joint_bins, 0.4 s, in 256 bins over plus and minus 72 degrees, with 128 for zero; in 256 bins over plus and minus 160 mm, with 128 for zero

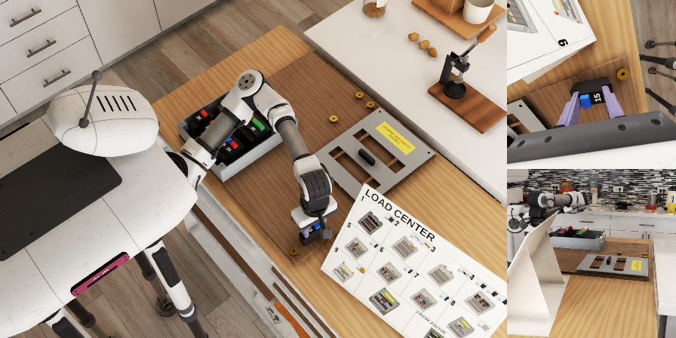R joints -14 108 75 121 67 93 -11, 489 -300 72, 0 0 -100, -99 15 0, 39. Torso joints 541. Base. Camera -8 -806 1476, 30 45 -84, 78 -62 -6

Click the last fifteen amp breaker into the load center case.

125 132 120 123 120 134 131 0 128 128 128 128
